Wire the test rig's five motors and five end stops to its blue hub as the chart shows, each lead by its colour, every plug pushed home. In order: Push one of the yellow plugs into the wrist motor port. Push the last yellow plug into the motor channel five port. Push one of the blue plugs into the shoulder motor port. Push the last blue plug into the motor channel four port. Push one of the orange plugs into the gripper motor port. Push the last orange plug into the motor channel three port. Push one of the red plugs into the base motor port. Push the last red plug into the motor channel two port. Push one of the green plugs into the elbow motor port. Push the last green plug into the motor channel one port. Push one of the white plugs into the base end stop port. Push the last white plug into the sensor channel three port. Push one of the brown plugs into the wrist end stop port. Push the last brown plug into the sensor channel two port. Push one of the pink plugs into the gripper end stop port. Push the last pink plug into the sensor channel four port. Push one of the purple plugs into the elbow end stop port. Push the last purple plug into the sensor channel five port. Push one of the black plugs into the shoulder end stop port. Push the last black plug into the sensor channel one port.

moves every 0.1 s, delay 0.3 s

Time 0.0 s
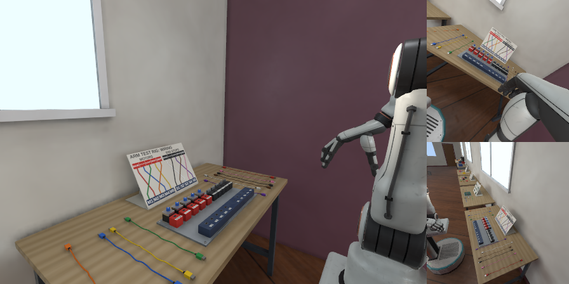C511 R632562437500600500420500561136t521485675i530648677m506649678r482650673l460647646e595486343

hold
Ri499500500m500497500
Ri497500500m500473498r500485502l500497502
Ri494500500m501438479r501441491l502469509
Ri493500499m502425446r502417458l509424494
Rm503447440r503432425l510415454
Rm502479459r502471436l506448436
Rr501495468l501487452
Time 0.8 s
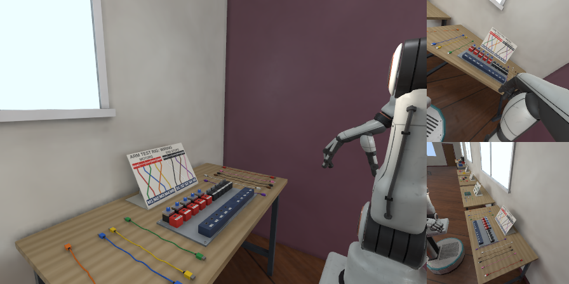C511 R632562437500600500420499561125t521485675i526648677m506615673r482624674l461637651e595486343

Rm500499491r501500493l500502483
Rr501500497l501500495
Rl501500497 B502496501
Rl501500497 B507487505
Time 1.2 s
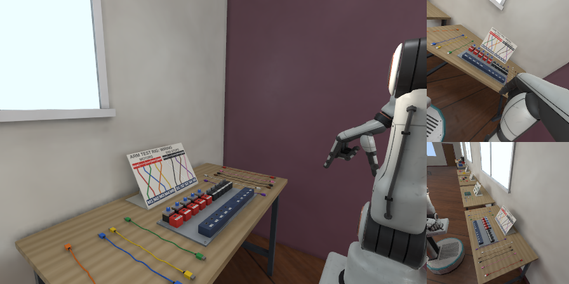C511 R632562437500600501421499561097t521484675i522643678m509562612r485557597l469554593e595486343

Rm500500499 B514474509
Rl500501498 B521462513
B526454516
B528450519
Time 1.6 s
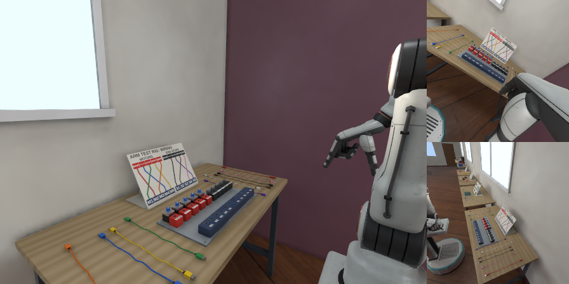C511 R632561439500600501420499560097t521484675i522643678m509562606r486557594l470554587e596486345

B529449519
B528450518
B525455516
B520465513
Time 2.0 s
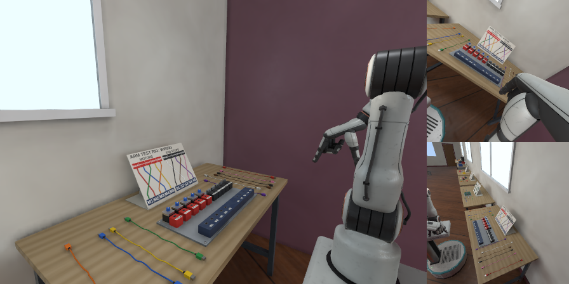C511 R630562461500600501417499556097t521484675i522643678m509562605r486557594l470555585e599486365

B513477509
B506489505
R500499497
hold
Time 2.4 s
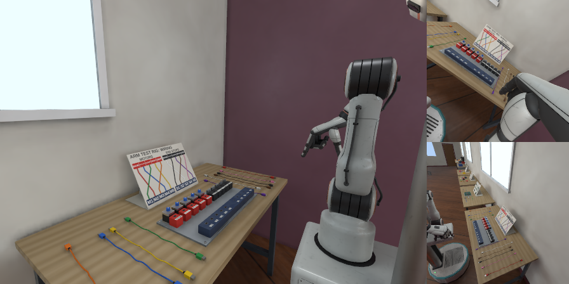C511 R628562484500600500415500552097t521484675i522643678m509562605r486557594l470555585e601486386

hold
hold
hold
hold
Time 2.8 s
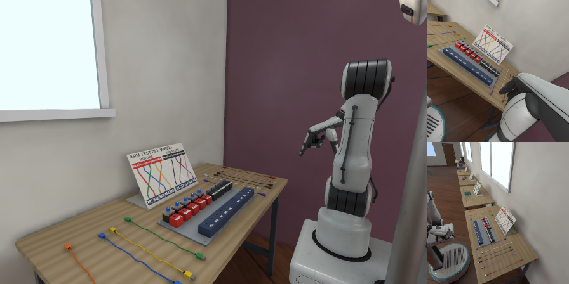C511 R627562487500600500414500551097t521484675i522643678m509562605r486557594l470555585e601486389

R500498500
R500492500e500493500
R499484500e500484500
R499478500e500479500
R500476500e500479500
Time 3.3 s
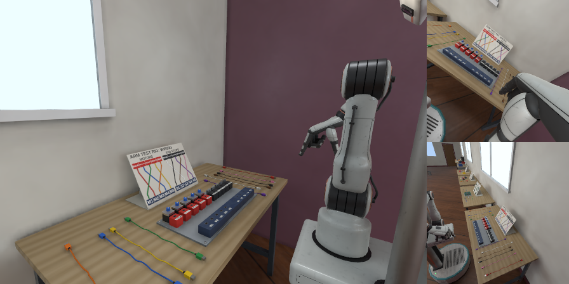C511 R627561487500600500414499552097t521484675i522643678m509562605r486557594l470555585e601486389

R500477500e500480500
R500482500e500480500
R499490500e500484501
hold
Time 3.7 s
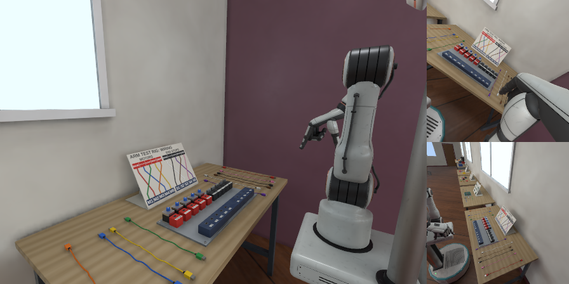C511 R627552487500600501414499552097t521484675i522643678m509562605r486557594l470555585e601479389

hold
hold
R500499500
Rt500501500i500501500
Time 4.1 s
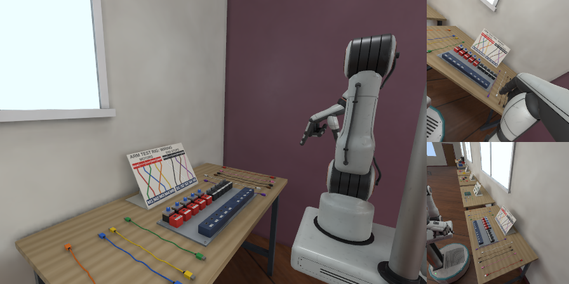C511 R627548487500600500414500552097t521484675i522643678m509562605r486557594l470555585e601472389

R490505509499496495500t500506501i500495500
R476514522497490489500t500511501i500490500
R467518530496487485500t500515501i500488500
R461517534499486485500t500513501i500489500
R457515535502486485500t500512500i500488500
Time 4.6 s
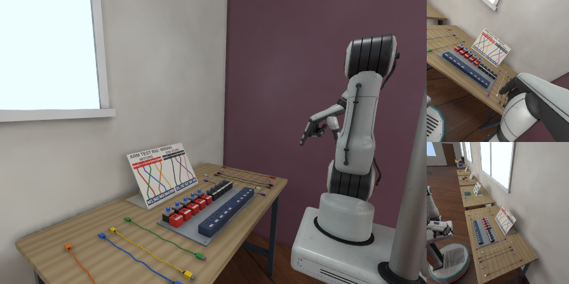C511 R627548487500600500414500551096t522485675i522643678m509562605r486557594l470555585e602472390

R454515535504486485500t500512500i500489500
R446514536508486486500t500510500i500489500
R440512537511487488500t500511500i500489500
R431510537513486489500t500510500i500488500
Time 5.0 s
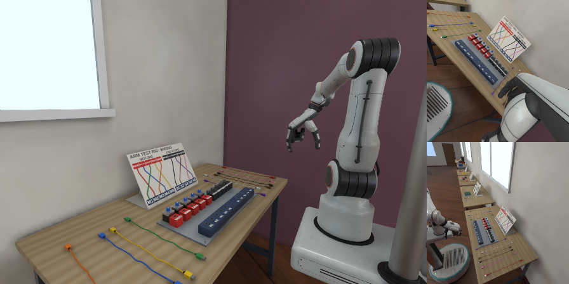C511 R612556502526597496408525531068t522504677i522625678m509562605r486557594l470555585e610471399

R421509536515485491500t500510500i500488500
R412508532517485493500t500510500i500488500
R407506525519485496500t500510500i500487500
R406504518519485500500t500510500i500487500
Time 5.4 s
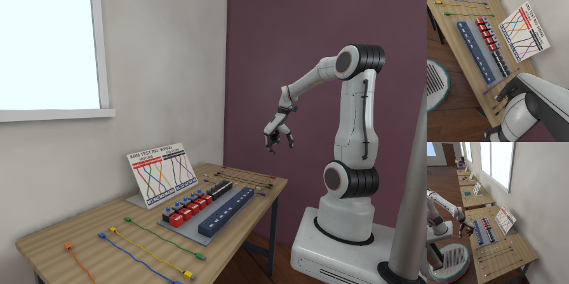C511 R593561518543590510411541518049t522516677i522612678m509562605r486557594l470555585e609471413

R405502511518485503500t500511500i500493500
R403502504517485504500t500511500i500494500
R404501497515485506500t500511500
R405501491514485508500t500505499i500491498m500500499r499500499l501500499
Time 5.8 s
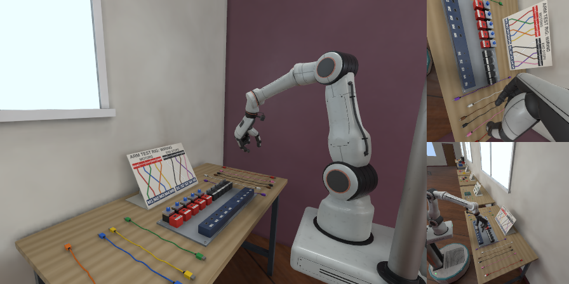C511 R556565534550578538414550510028t522529677i522596679m509562605r486557594l470555585e599474424

R406501485514485509500t500501500i500499500m500500501r499500500l501500500
R408502478512484510500t499502500i499501500m500500501
R410502471511484512500
R411502466509483512500t500502500
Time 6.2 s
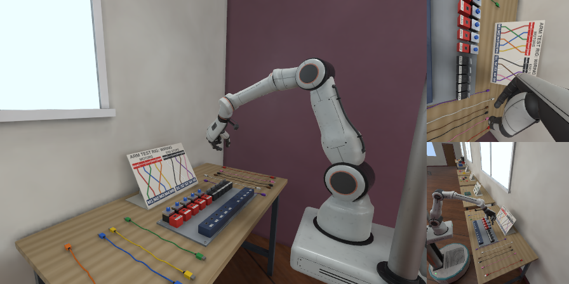C511 R515565539538568562411546504011t522542677i522589679m509562605r486557594l470555585e585479429

R413504460508483512500
R418505457506483513500
R419507450504482513500
R425508447503481513500
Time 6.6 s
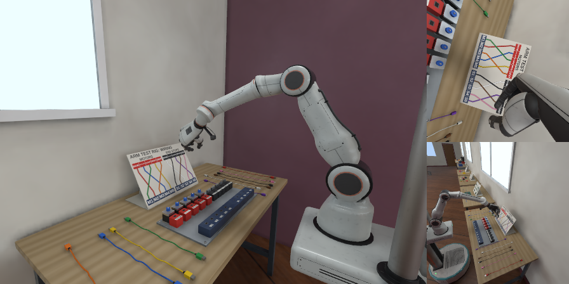C511 R469566530512559580406534490008t521545677i522588678m509562606r486557593l470555585e572484430

R429512443502481513500
R432515438500480512500i501500500
R436520433498479511500
R442523431496478510500
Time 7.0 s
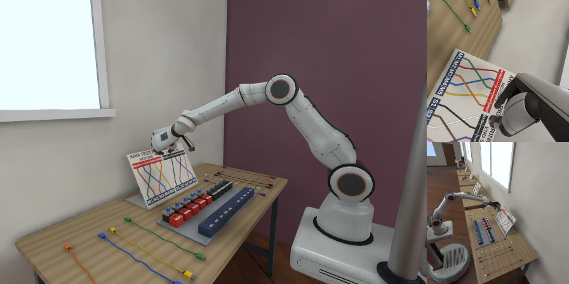C511 R432569512484553584407520470008t521545677i522588678m509562606r486557593l470555585e559492428

R450529429494477509500
R460535429493476506500i499500500
R469543430491475504500
R479546437490476501500
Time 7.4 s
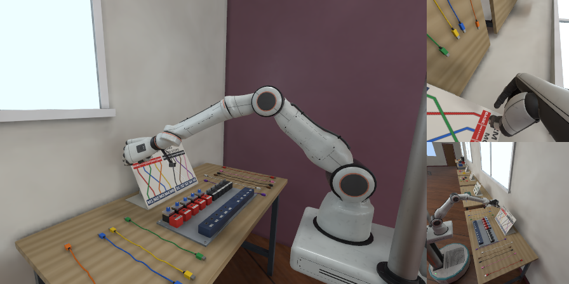C511 R401578485455549574416506445008t521545677i523587678m509562606r486557593l470555585e547502426

R491543450491480499500
R498533465493485499500
R501518483495492499500
R502503496498497500500
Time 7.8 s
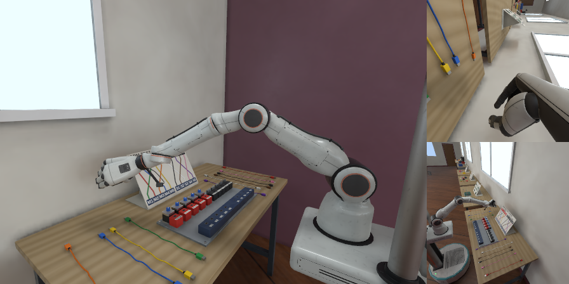C511 R384596455432554550438495421008t521545677i522587678m509562606r486557593l470555585e537516425

R502498500
hold
hold
hold
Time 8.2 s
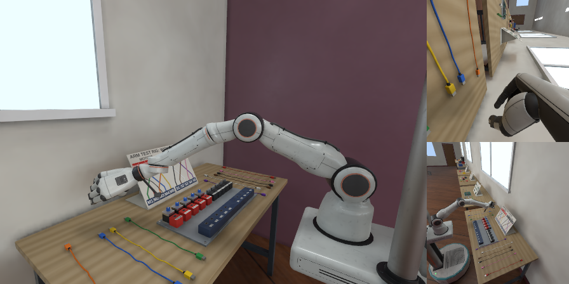C511 R382605446427557537449490415008t521545677i522587678m509562606r486557593l470555585e533522426

R502497501
hold
hold
hold
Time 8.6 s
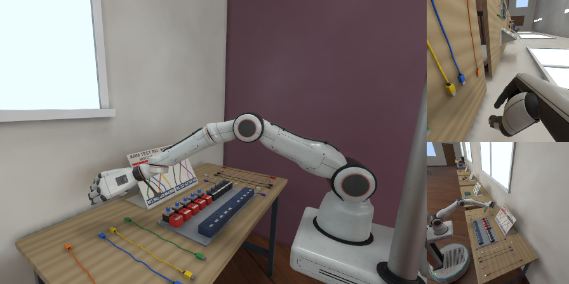C511 R382605445427557537449490414008t521545677i522587678m509562606r486557593l470555585e533522426

R515510495496498493500
R528523491493496487500
R534534488494497489500
R533541485496498494500
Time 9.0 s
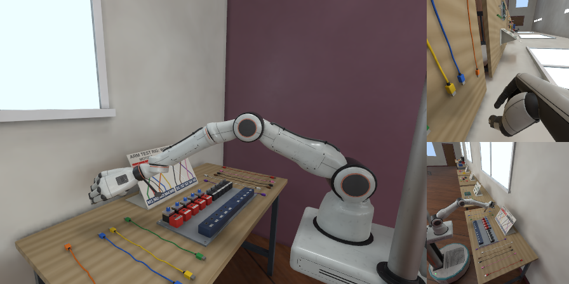C511 R382605446427557537449490414008t521545677i522587678m509562606r486557593l470555585e534522426

R530542485498499497500
R523536489
R514527493
R507519497
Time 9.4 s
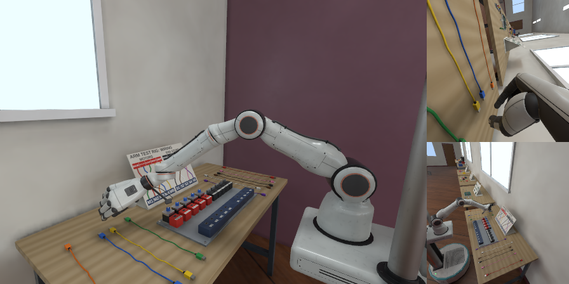C511 R395619439434570528452489413008t521545677i522587678m509562606r486557593l470555585e535520427

R502509500
hold
hold
Rt505499501
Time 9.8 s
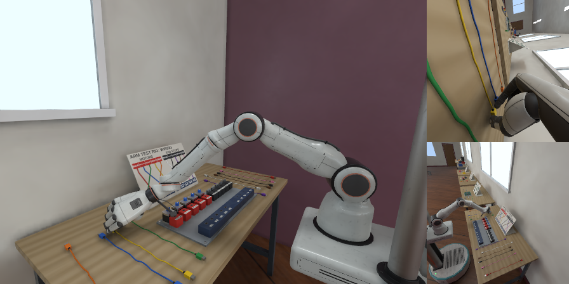C511 R401632436434570528452489413007t518546676i522587678m509562606r486557593l470555585e534522426

Rt505502501i500497500
Rt504504500i500495500
Rt504505500i501495500
Rt504506500i501495500
Rt504502500i500499500
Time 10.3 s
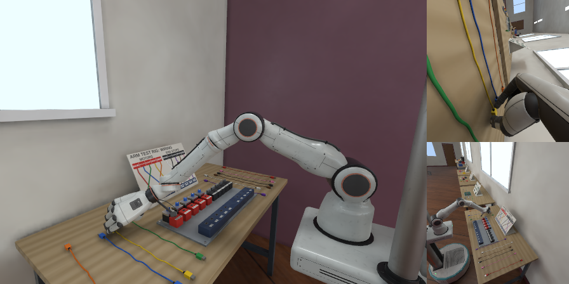C511 R401632436434570528452490413006t518546676i522587678m509562606r486557593l470555585e534522426

Rt505506498i501493498m500500498r500501499l500500499
Rt505513496i502487495m500499495r500500496l501500496
Rt506518494i503483493
Rm500500495r500500496l501501496
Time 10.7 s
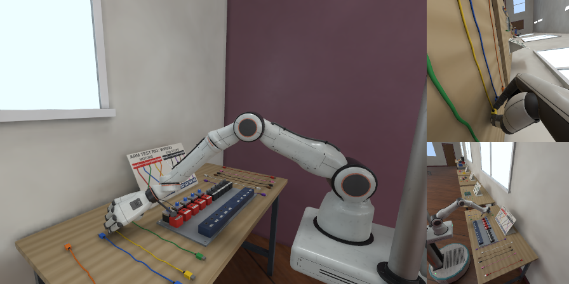C511 R401632436434570528452490413002t517549677i523583679m509562606r486557593l470555585e534522426

Rt505518495i502484495m500500495r500500496l501501496
Rt505517495r500501496
Rm500500496r500501496l500501497
Rt506517495m500500496r500501496l500501497
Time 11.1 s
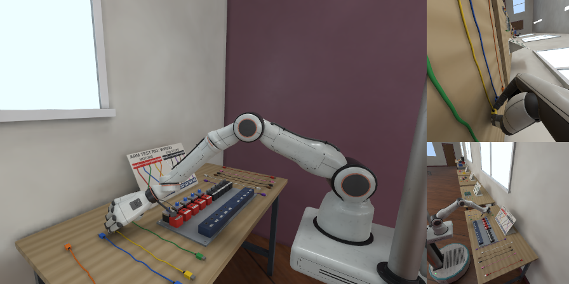C511 R401632436434570528452490413000t517550676i523581677m509561601r486557589l470556581e533522426

R502502500t506520494i503482493m500500496r500501496l500501497
R502496500t507523493i504479492m500500496r500501497l500501497
R502487501t507523492m500501496r500502497
R501468501t506521494i503482493l500501498
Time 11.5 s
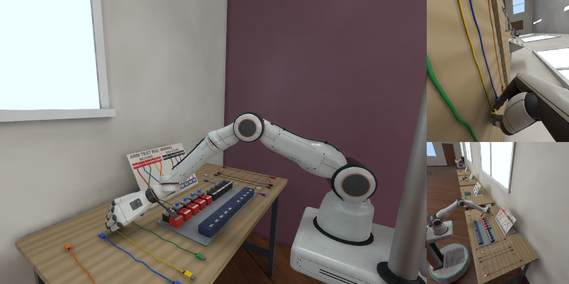C511 R401632436434570528452489413000t517550676i523580678m509562595r486557584l470557576e534522426

R501450501t505518495i502484494m500501497r499502498l500501498
R502434500t504520494i502482493m500501498r499502499l500501499
R503426499t505523492i503480492m500501499
R507422497t505524492i503479492
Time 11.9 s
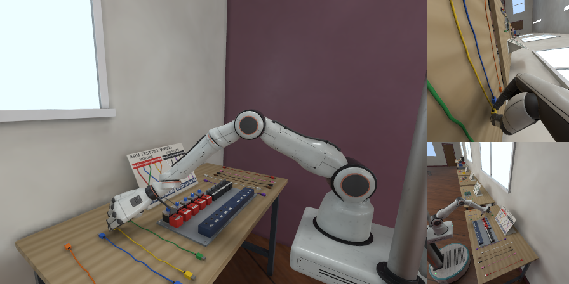C511 R401626436434570528452489413000t518550676i524580678m509563591r486559580l469558573e535518426

R513422494
R521426489
R527431485
R535440480
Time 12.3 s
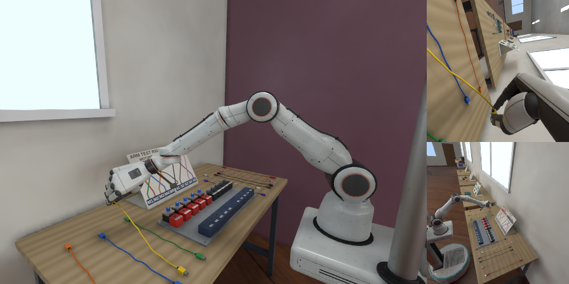C511 R402596435434570528452489413001t518550676i523580678m509564589r486561579l469559572e545503423

R543445475
R551452470
R556459468
R556467468
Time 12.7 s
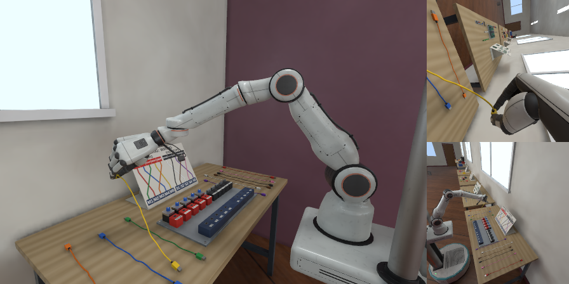C511 R413567428434570528452489413001t518550676i523580678m509564589r486561579l469559572e562486416

R553471470
R546476474
R538480478
R529483483
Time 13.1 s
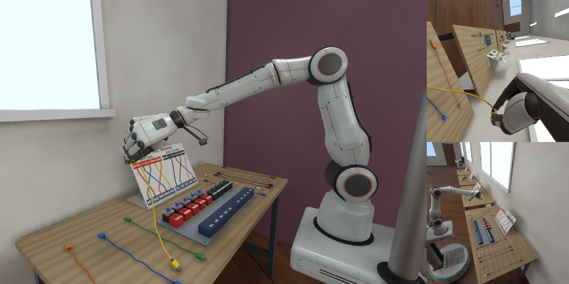C511 R435549414433569528452489413001t518550676i523580678m509564589r486561579l469559572e587474408

R522483488
R515483493
R508481497499500499500
R503477503492502501500
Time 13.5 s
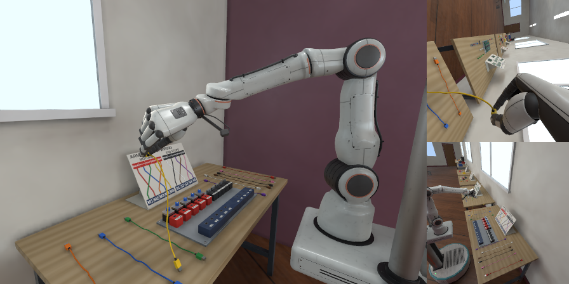C511 R451540403434569528452489413001t518550676i523580678m509564589r486561579l469559572e606471404

R500475509485505503500t505521493i503481493
R497477513480507503500t505518494i503484494
R494483514477507503500t505520493i503482493
R490489515474508504500t505522492i504480492
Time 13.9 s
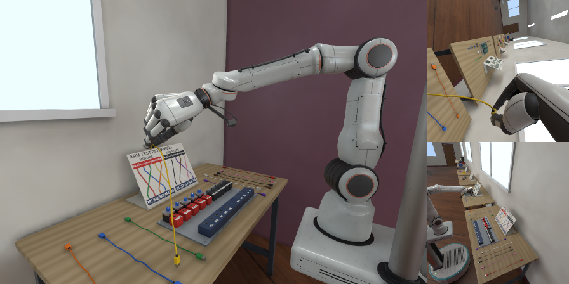C511 R455532401434570526451485414001t518550676i523580678m509564589r486561579l469559572e612471403

R486493517472509505500t505523492i503478491
R483498517471509505500
R482503517470510505500
R481506517470511506500
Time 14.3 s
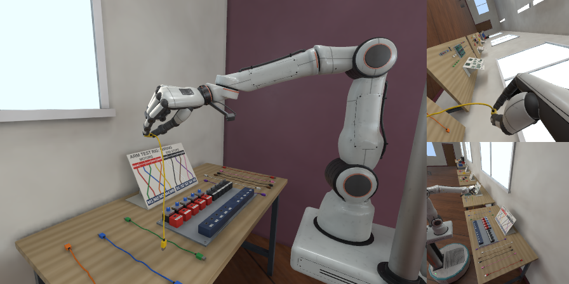C511 R453525405431572509444456430001t518550676i523580678m509564589r486561579l469559572e611471403

R480506516471512507500
R479507515473514507500
R478506513475515507500
R478507512476515508500
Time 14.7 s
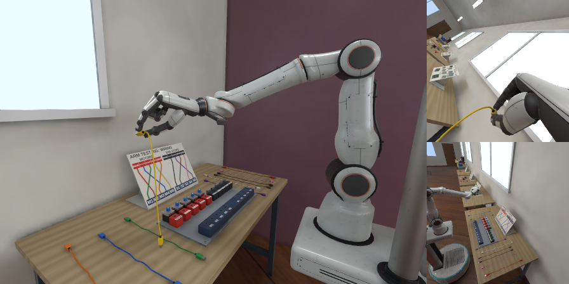C511 R445525411425565488442427465001t517550676i523580678m509564589r486561579l469559572e603471406

R478507512477516508500
R478507511479518507500
R478505510480519507500
R479505509481519507500
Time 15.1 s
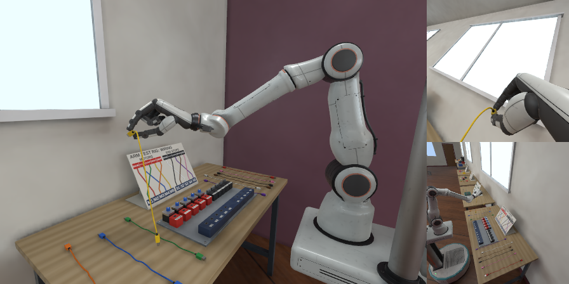C511 R435526417415550482448415507001t517550676i523580678m509564589r486561579l469559572e592473408

R481506509482520506500
R482506508483521505500
R484505507484521504500
R486505506484521503500
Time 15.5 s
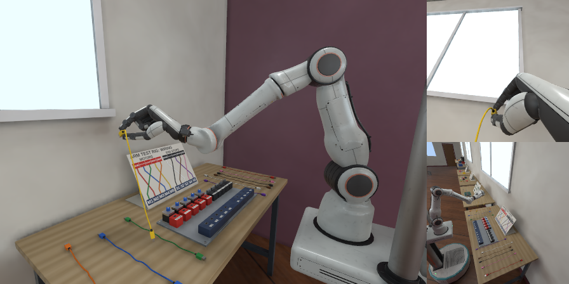C511 R424528423407536492464418545001t517550676i523580678m509564589r486561579l468559572e581476407

R490505505484520503500
R493505504485518502500
R496504504486516501500
R498503503489512500500
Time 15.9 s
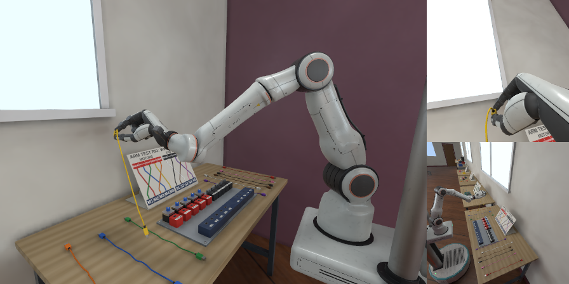C511 R417530427405529512487431571001t517550676i523580678m509564589r486561579l468559572e570481402

R499502501493508500500
R501503501
R504505503t506520494i503483494
R510511508500501499500t506513497i502489497r500501499
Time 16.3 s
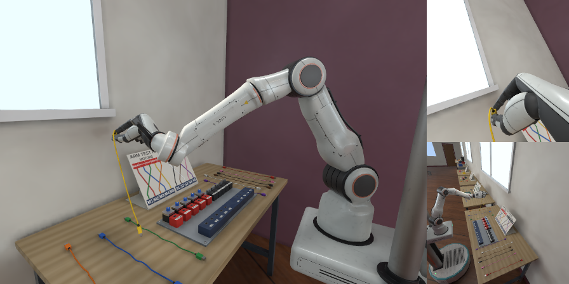C511 R414532430408530526507446584001t517550676i523580678m509564589r486561579l468559572e563485398

R515519511499501499500t505511497i501492497
R520527515497502500500i501491497
R525531519496504500500
R530529523495506498500i502489497
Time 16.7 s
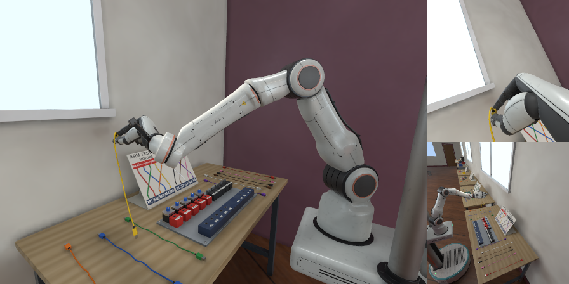C511 R416535431410531529509449585001t518550676i523581678m509564589r486561579l469559572e562485398

R534524527493508497500t503514496i502487496
R539520531491510497500t504517495i503484494
R543519534488512497500t504519494i503482493
R546523537487514496500t504521493i503480492
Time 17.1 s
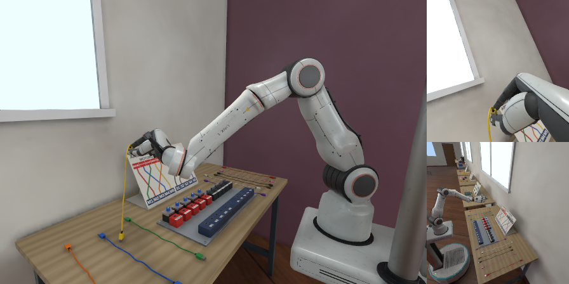C511 R426548439411534532514453587001t518550676i523581678m509564589r486561579l468559572e564484399

R551530541485516495500t505524492i503479492
R551537542484517494500
R549542541483518494500
R546547538484517494500
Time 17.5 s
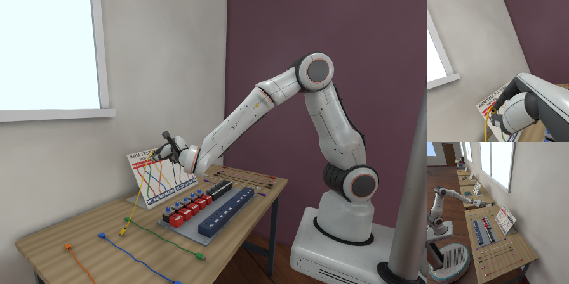C511 R445558453419543539527467591001t518550676i523580678m509564589r486562579l468559572e571480402

R540546533486515495500
R534544529488513496500
R529544524490511496500
R524543519492509496500
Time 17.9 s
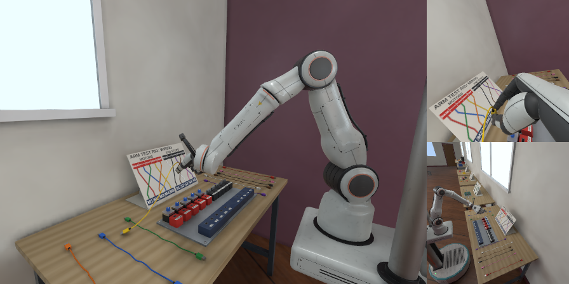C511 R468577469432558545547487587001t518550676i523580678m509564589r486562579l468559572e574479406

R518541515494507497500
R514535511496505498500
R511526508497503499500
R508516505
